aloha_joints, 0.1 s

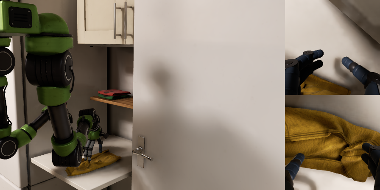R joints -40 18 90 -12 -71 -160, 517 115 915, -4 0 -100, -94 -35 3, 115, tips 0 -67 146, 12 66 147, -12 66 146. L joints 10 -5 124 -15 -76 -162, 480 322 958, 8 4 -100, 86 50 9, 37, tips 0 27 145, 12 -26 146, -12 -26 146. Torso joints 678. Camera -380 -1027 1492, 73 66 -17, 67 -74 2
[0.173, -0.084, 2.156, -0.253, -1.322, -2.824, 0.29, 0.000, 0.027, 0.145, 0.012, -0.026, 0.146, -0.012, -0.026, 0.146, -0.691, 0.312, 1.564, -0.210, -1.243, -2.800, 0.91, 0.000, -0.067, 0.146, 0.012, 0.066, 0.147, -0.012, 0.066, 0.146, 0.678]

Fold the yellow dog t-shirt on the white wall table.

[0.173, -0.084, 2.156, -0.253, -1.322, -2.824, 0.29, 0.000, 0.027, 0.145, 0.012, -0.027, 0.147, -0.012, -0.027, 0.146, -0.684, 0.327, 1.629, -0.242, -1.336, -2.759, 0.92, 0.000, -0.067, 0.146, 0.012, 0.065, 0.147, -0.012, 0.066, 0.146, 0.678]
